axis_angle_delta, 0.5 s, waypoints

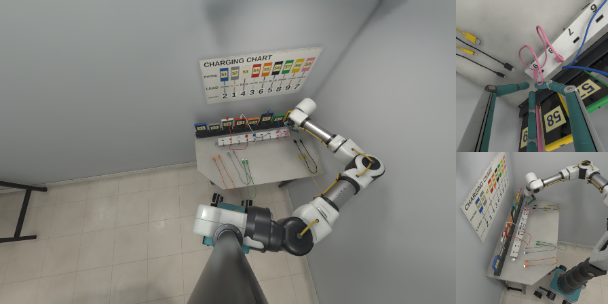R 664 -299 86, 18 -9 -98, 83 55 10, 14, tips 0 -13 199, 11 7 199, -11 6 199. Base. Camera 38 2 1080, 35 8 -93, 20 -98 -1

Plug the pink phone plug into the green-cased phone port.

position: -2.7 -1.0 0.0; gripper: 1.4; thumb: 0.0 0.0 0.0; index: 0.0 0.0 0.0; middle: 0.0 0.0 0.0
base: 0.0 0.0 0.0
